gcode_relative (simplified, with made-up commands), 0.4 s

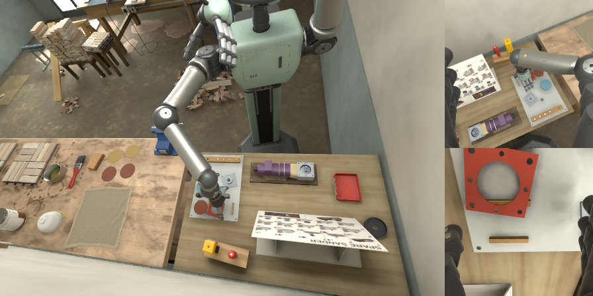R 601 -296 52, -3 0 -100, -100 10 3, 126, tips 0 -72 146, 23 72 147, 0 71 147, -23 76 146. L 388 -188 707, 69 -38 -61, -58 -80 -15, 126, tips 0 76 145, 23 -74 147, 0 -74 147, -23 -74 147. Base. Camera 901 -93 1087, -50 -15 -85, 5 98 -21

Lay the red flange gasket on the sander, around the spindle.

T1 G91 G1 X1.5 Y-4.0 Z1.4 A0.1 B0.1 C-1.0 S122.2
T1 M100 (thumb) 0.0 6.3 0.5
T1 M100 (index) 0.0 -6.0 0.3
T1 M100 (middle) 0.0 -7.1 0.1
T1 M100 (ring) 0.0 -8.5 1.3
